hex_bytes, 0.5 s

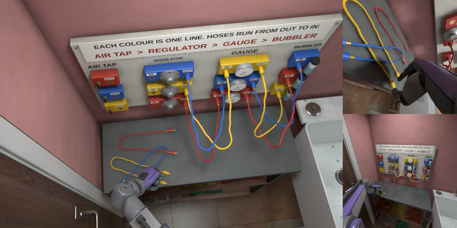R -59 1230 230, 47 87 -15, 24 3 97, 9, tips 15 27 122, 15 65 123, 6 36 87, -8 31 78, -18 33 70. Base. Camera 1277, 0 92 40, 100 0 0

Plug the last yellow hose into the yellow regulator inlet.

82786299A7DF7C286BFFF81390679C82E7057AA7FF7E77D78047FF7DB8137F17DD800800800
